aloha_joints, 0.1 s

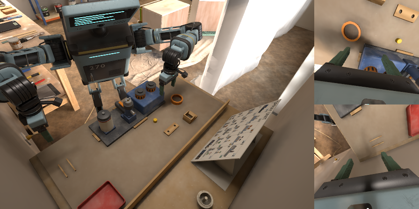R joints 145 42 -104 76 -72 100 111, 577 -315 234, 1 0 -100, 98 20 1, 83. L joints 147 58 -109 118 106 -88 83, 438 278 146, 1 -1 -100, 44 -90 1, 94. Torso joints 394. Base. Camera 1095 -101 835, -61 30 -74, 39 92 5
[2.564, 1.020, -1.904, 2.058, 1.847, -1.535, 1.447, 0.86, 2.529, 0.733, -1.807, 1.318, -1.261, 1.738, 1.945, 0.76, 0.394, 0.000, 0.000, 0.000]

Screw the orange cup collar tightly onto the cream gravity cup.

[2.517, 1.128, -1.946, 2.074, 1.753, -1.511, 1.344, 0.86, 2.527, 0.732, -1.808, 1.319, -1.261, 1.737, 1.945, 0.76, 0.395, 0.000, 0.000, 0.000]
